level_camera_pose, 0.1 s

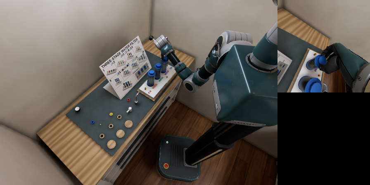R 201 764 852, -1 100 0, 72 1 70, 32, tips 13 23 124, 23 70 126, 4 70 126, -13 63 122, -27 65 110. Base. Camera 954, 0 82 57, 100 0 0
R550691463499600500572501570032t500500500i500500500m500500500r500500500l500500500 B500500500

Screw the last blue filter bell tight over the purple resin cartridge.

R551691463499600499543501590036t501496500i500505500m500505500r500507500l500507500
